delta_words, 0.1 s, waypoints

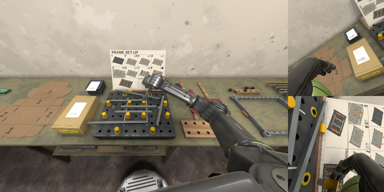R 52 447 542, 40 78 48, -75 -2 66, 19, tips 15 30 124, 23 63 125, 6 64 125, -10 43 56, -22 42 51. L -473 212 120, 0 100 0, 18 0 -98, 96, tips 15 12 123, 21 -106 124, 4 -106 125, -13 -107 122, -28 -104 102. Base. Head -10 45. Camera 1391, 0 71 71, 100 0 0

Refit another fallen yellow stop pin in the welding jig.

R left 3 down 6 tipaway 3 ccw 1 tipright 4 close 14t501516495i499494498m499491497r500500500l500500500 L right 0 tipaway 0 B500499500 E500500
